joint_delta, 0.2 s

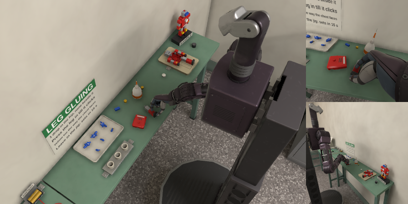R joints -12 28 -32 122 -5 -55 73, 359 -59 37, 14 48 -87, 96 -28 0, 13, tips 13 21 105, 13 58 105, 5 37 62, -8 34 55, -18 33 49. Torso joints 732. Base. Camera -17 644 1228, 28 -51 -81, -87 -48 0

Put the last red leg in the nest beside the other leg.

R497496499485494515501495t500502500i500499500m500500500r500500499l500500500 B500500500
